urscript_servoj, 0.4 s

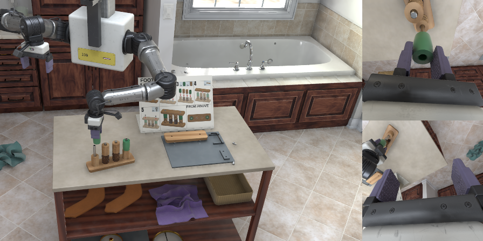R joints 115 12 -92 63 110 -104 53, 590 -49 510, 0 0 -100, 0 -100 0, 94. L joints 82 38 -89 96 83 -87 -21, 546 180 199, 0 0 -100, 98 18 0, 34. Torso joints 383. Base. Camera 1970 786 1281, -83 -13 -54, -21 97 9
servoj([2.0019, 0.2125, -1.6044, 1.1077, 1.9274, -1.8073, 0.9310]) # right
rq_move(0) # right
servoj([1.4251, 0.6643, -1.5575, 1.6825, 1.4511, -1.5101, -0.3681]) # left
rq_move(163) # left
set_torso([0.383])
set_base([0.000, 0.000, 0.0000])

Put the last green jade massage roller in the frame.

servoj([2.0016, 0.2132, -1.6043, 1.1088, 1.9272, -1.8066, 0.9313]) # right
servoj([1.4271, 0.6021, -1.5488, 1.6424, 1.4505, -1.5187, -0.3473]) # left
rq_move(189) # left
set_base([0.000, 0.000, 0.0001])
